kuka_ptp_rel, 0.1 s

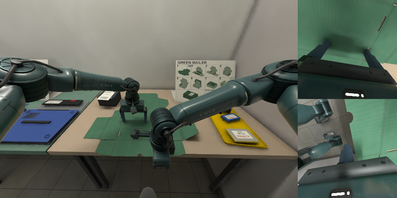R joints 107 21 -110 124 -84 70 11, 307 -39 6, 0 0 -100, 100 -3 0, 0. L joints 108 15 -121 79 -66 69 -128, 521 76 15, 1 0 -100, 3 100 0, 109. Torso joints 258. Base. Camera 116 0 408, 85 -1 -53, -1 -100 0

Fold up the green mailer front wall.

R: PTP_REL {A1 0.09, A2 -0.12, A3 -0.18, A4 -0.06, A5 0.03, A6 -0.19, A7 0.00}
R: GRIP(0.4)
L: GRIP(110.0)
